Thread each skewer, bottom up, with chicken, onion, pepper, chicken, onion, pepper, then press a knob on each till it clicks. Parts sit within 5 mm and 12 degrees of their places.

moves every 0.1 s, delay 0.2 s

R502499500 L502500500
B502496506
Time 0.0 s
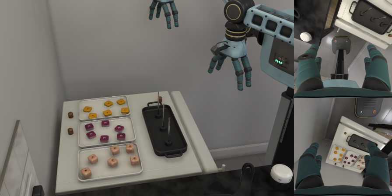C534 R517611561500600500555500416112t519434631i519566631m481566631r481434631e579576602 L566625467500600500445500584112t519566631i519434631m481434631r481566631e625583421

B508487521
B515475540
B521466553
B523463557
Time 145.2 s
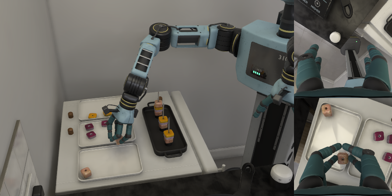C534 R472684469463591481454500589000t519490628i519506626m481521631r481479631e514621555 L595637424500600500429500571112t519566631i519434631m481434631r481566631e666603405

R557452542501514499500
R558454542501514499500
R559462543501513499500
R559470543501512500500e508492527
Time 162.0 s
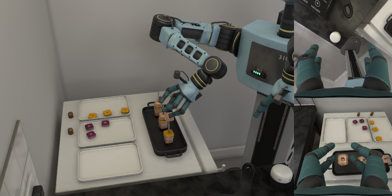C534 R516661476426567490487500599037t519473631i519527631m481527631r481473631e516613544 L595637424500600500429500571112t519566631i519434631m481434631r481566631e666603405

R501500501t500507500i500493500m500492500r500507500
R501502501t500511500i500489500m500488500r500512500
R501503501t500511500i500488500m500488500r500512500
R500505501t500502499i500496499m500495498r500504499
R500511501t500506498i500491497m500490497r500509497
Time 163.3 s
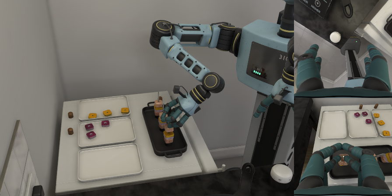C534 R517678476426567490487500599000t519490629i519506628m481510629r481487630e515620541 L595637424500600500429500571112t519566631i519434631m481434631r481566631e666603405

Rm500506503r500499501
Rm500507503
R500504502
Rt500494500i500507500m500514503r500492501
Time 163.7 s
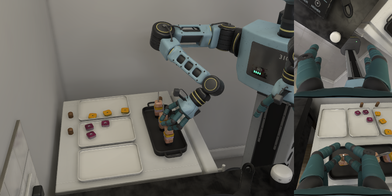C534 R517679476426567490487500599010t519487631i519513631m481511630r481487631e515620541 L595637424500600500429500571112t519566631i519434631m481434631r481566631e666603405

R500500502t500482500i500518500m500529502r500478500
R500495502t500484500m500533501r500475500
R499485502500498499500m500531500r500485499
R498471502499495499500m500506499r500497499
R493455504500487497500m500494500r500503500
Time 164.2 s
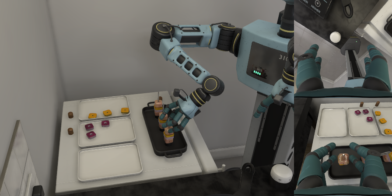C534 R517679476426567490486499599041t519471631i519528631m481535632r481467632e515620541 L595637423500600500429500571112t519566631i519434631m481434631r481566631e666603405

R484445508501479495500m500490500
R466453516503471492500m500493500
R449470523504465491500m500496500r500501500
R438493528505461491500
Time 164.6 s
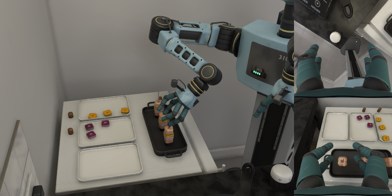C534 R514666477431570481472500596046t519469631i519531631m481534631r481468631e515615557 L595637423500600500429500571112t519566631i519434631m481434631r481566631e666603405

R435510529505458492500
R437522529506458493500
R439529527506458493500
R441533527507458494500
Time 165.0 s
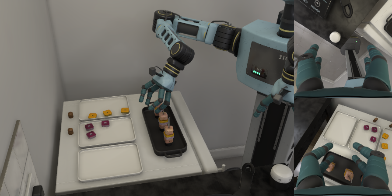C534 R496664484452579461436499577046t519469631i519531631m481531631r481469631e522622584 L595637424500600500429500571112t519566631i519434631m481434631r481566631e666603405

R441534526508458495500
R440536527509458497500
R440537528509459498500e484497467
R441539527509461499500
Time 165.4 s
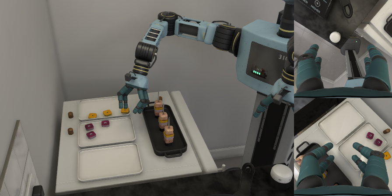C534 R478675493479585452409501541046t519469631i519531631m481531631r481469631e523625587 L595637424500600500429500571112t519566631i519434631m481434631r481566631e666603405

R445538526508464500500
R456536521506472501500
R470533515504479502500
R484527509503488502500
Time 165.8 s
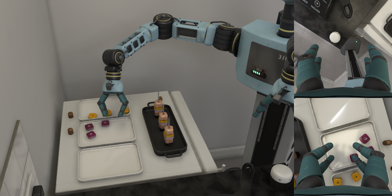C534 R460687502501590456400501502046t519469631i519531631m481531631r481469631e517625573 L595637424500600500429500571112t519566631i519434631m481434631r481566631e666603405

R494519504
R499511502
hold
hold
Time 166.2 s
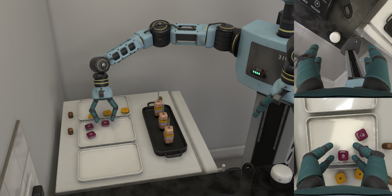C534 R454695505505591459401500488046t519469631i519531631m481531631r481469631e515628567 L595637424500600500429500571112t519566631i519434631m481434631r481566631e666603405

hold
hold
hold
hold
hold
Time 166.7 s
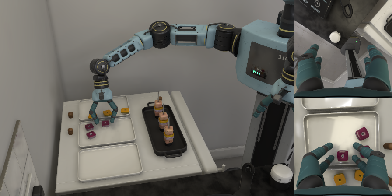C534 R454696505505591460401500487046t519469631i519531631m481531631r481469631e515629566 L595637424500600500429500571112t519566631i519434631m481434631r481566631e666603405

R502498500
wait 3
R502505499500499500500
R503510498
R503513498
R502512499
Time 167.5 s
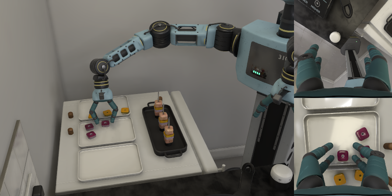C534 R454698505505591460401500487046t519469631i519531631m481531631r481469631e515629566 L595637424500600500429500571112t519566631i519434631m481434631r481566631e666603405

hold
hold
hold
R502500500
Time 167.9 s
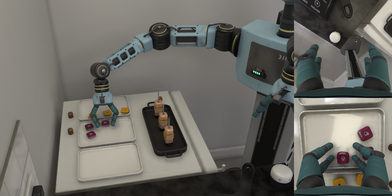C534 R454701504505591460401500487046t519469631i519531631m481531631r481469631e515630565 L595637424500600500429500571112t519566631i519434631m481434631r481566631e666603405

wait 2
R502501500t500512500i500488500m500488500r500512500
hold
R501502500t500512500i500488500m500488500r500512500
R501502500t500505500i500495500m500494500r500506500
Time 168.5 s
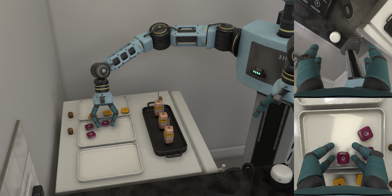C534 R454701504505591460401500487030t519478631i519523631m481525631r481476631e515630565 L595637424500600500429500571112t519566631i519434631m481434631r481566631e666603405

Rt500501500m500498499r500502499
Rt500502499i500496499m500493498r500507498
R501502500499500500500t500505498i500491497m500487496r500513496
Rt500509496i500486494m500482494r500518494
Rt500507497i500489495
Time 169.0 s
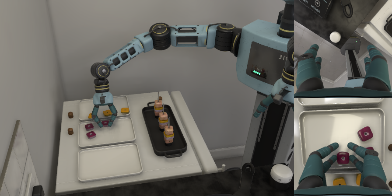C534 R454701504505592460401500487017t519483631i519517631m481524631r481477631e515630565 L595637424500600500429500571112t519566631i519434631m481434631r481566631e666603405

R502500500i500494497
R503492501t500501500
R507480502
R520464505
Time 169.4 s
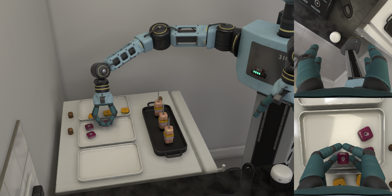C534 R455701504505591459401500487000t519491627i519506626m481522631r481478631e515630565 L595637424500600500429500571112t519566631i519434631m481434631r481566631e666603405

R535452509500499501500
R550447512500498500500
R560447514
R565448515500498500500
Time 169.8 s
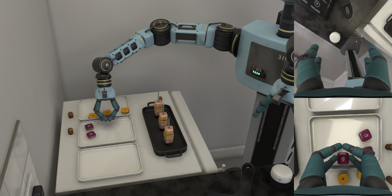C534 R460691505505591459401499486000t519491628i519506626m481522631r481479631e518626577 L594637424500600500429500571112t519566631i519434631m481434631r481566631e666603405

R567449516500498500500
R569451516500497499500
R570453517
R572461517501497499500
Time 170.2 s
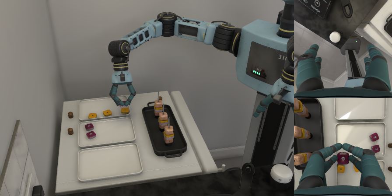C534 R480675510505591459401498485000t519491628i519506626m481522631r481479631e527626593 L595637424500600500429500571112t519566631i519434631m481434631r481566631e666603405

R571471517e528514529
R563486515e525515525
R551498512e521515519
R533506508
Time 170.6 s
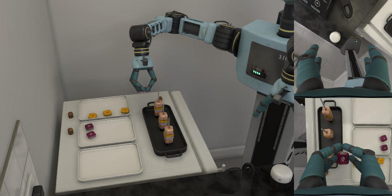C534 R501663514505591460402498483000t519491628i519506626m481522631r481479631e536630603 L595637424500600500429500571112t519566631i519434631m481434631r481566631e666603405

R518509504
hold
R503504501500499499500
hold
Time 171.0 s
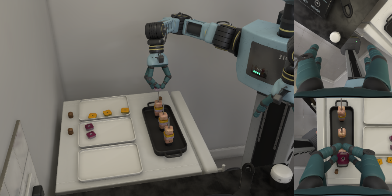C534 R512665517506591460402499482000t519491628i519506626m481522631r481479631e540633606 L595637424500600500429500571112t519566631i519434631m481434631r481566631e666603405

hold
hold
R501501500500502500500
R501503499500503499500
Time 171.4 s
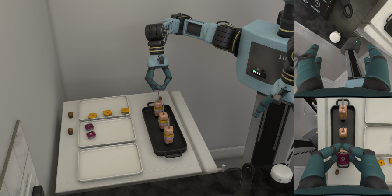C534 R512665517507591460402500481000t519491628i519506626m481522631r481479631e540633606 L595637424500600500429500571112t519566631i519434631m481434631r481566631e666603405

R501507499500503499500
R501509499
R501511500
R502511501
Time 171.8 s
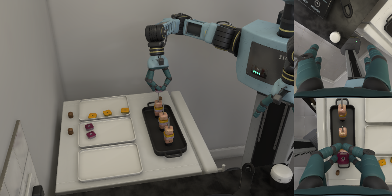C534 R512667516507591460401501484000t519491628i519506626m481522631r481479631e540633606 L595637424500600500429500571112t519566631i519434631m481434631r481566631e666603405

R502511501
R502510500
R501508500
hold
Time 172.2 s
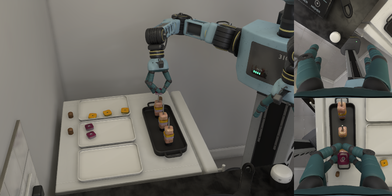C534 R512670516507591460401500484000t519491628i519506626m481522631r481479630e541633607 L595637424500600500429500571112t519566631i519434631m481434631r481566631e666603405

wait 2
R501501500i500500501
R501499500t500496501i500505502m500489497r500510497
R501494500t500488502i500514504m500498499r500501499
R501489500t500483503i500520504m500504500r500494500
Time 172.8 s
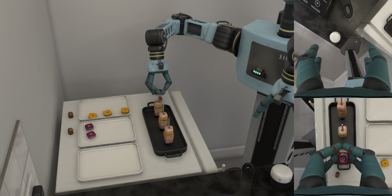C534 R512671516507591460401500484000t519491628i519506626m481522631r481479630e541633607 L595637424500600500429500571112t519566631i519434631m481434631r481566631e666603405

R501484500t500486502i500517503m500505500r500493500
R501481500
R501485500r500497501
Rm500501500
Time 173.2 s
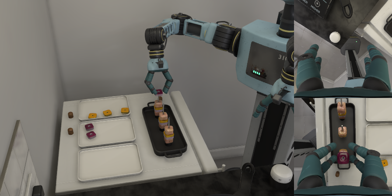C534 R512668516507591460401501484034t519474631i519524631m481526631r481474631e540632606 L595637424500600500429500571112t519566631i519434631m481434631r481566631e666603405

hold
Rr500501500
hold
hold
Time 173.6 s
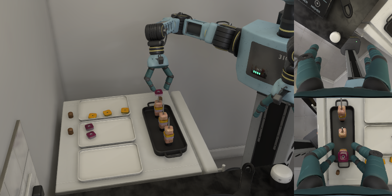C534 R511665516507591460401501484039t519473631i519527631m481528631r481472631e540632606 L595637424500600500429500571112t519566631i519434631m481434631r481566631e666603405

R501501500t500511500i500489500m500489500r500512500
R501502500r500512500
R501503500t500512500i500488500m500488500r500512500
R502505500t500502499i500496499m500496499r500505498
R502509500t500505498i500491497m500491497r500510496
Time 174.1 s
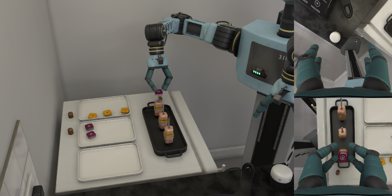C534 R511666516507591460401501484018t519483631i519517631m481518631r481483631e540632606 L595637424500600500429500571112t519566631i519434631m481434631r481566631e666603405

R502514500t500501500i500499500m500499500r500502500
R501523500t500504500i500495499m500495499r500505499
R501530500t500505499i500492498m500492498r500507498
R501533501t500507498i500490496m500490497r500509497
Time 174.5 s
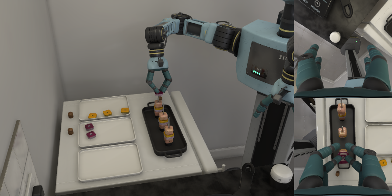C534 R512669516507591459401500484010t519487630i519512630m481513629r481489629e540632606 L595637424500600500429500571112t519566631i519434631m481434631r481566631e666603405

R501530502t500506498i500491497r500508498
R500522503t500496502i500507503m500506503r500492504
Rm500508504r500490504
R500509503m500509505r500488505
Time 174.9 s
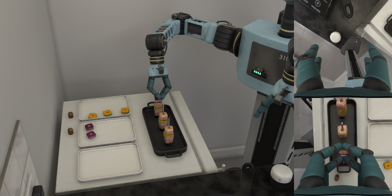C534 R512677515506591460401500484000t519491629i519506628m481508628r481494628e541632607 L595637423500600500429500571112t519566631i519434631m481434631r481566631e666603405

Rm500508504r500488504
Rm500508504r500488504
Rm500509504r500488504
Rt500494500i500506500m500516503r500482503
R500501501t500485500i500515500m500528502r500471502
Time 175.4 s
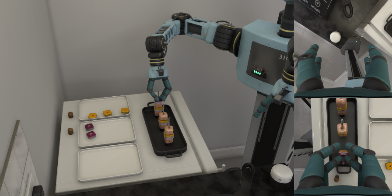C534 R512678516506591460401500484010t519487631i519513631m481510630r481489630e541632607 L595637424500600500429500571112t519566631i519434631m481434631r481566631e666603405

R500496501m500531501r500469501
R500486500500502500500m500529500r500486500e499503499
R499473500500503500500m500505499r500503499
R494457497500509500500m500493499r500509499
